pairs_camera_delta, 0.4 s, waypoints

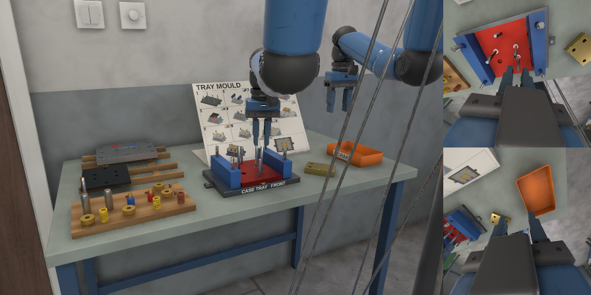R 394 -133 1025, 1 95 31, 98 -7 17, 47. L 116 -21 888, 1 95 32, 100 -1 -2, 21. Base. Camera 384, -1 -95 -31

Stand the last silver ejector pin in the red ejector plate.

R: position x=+0 y=+0 z=+0 | L: position x=-69 y=-24 z=-37 rotation rx=+0.0 ry=-0.5 rz=-0.2 grip=+3 | base forward=+0 left=+0 turn_left=+0.0
